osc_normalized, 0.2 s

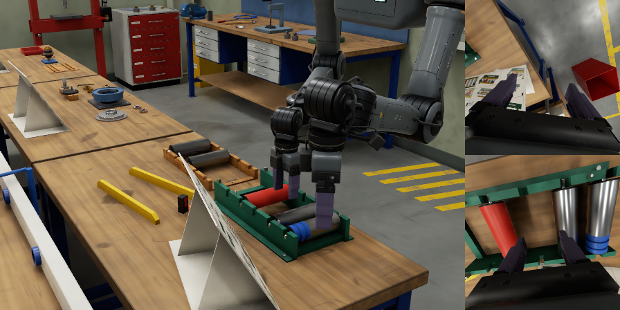R 251 -91 114, 0 0 -100, -7 100 0, 62. L 482 392 324, 0 0 -100, 57 82 0, 94. Base. Camera 1043 1130 789, -42 -83 -36, -89 46 -1

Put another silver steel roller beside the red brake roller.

[0.015, -0.353, 0.028, 0.005, -0.002, 0.000, -0.33, 0.000, 0.000, 0.000, 0.000, 0.000, 0.000, -1.00, 0.000, 0.000, 0.000]
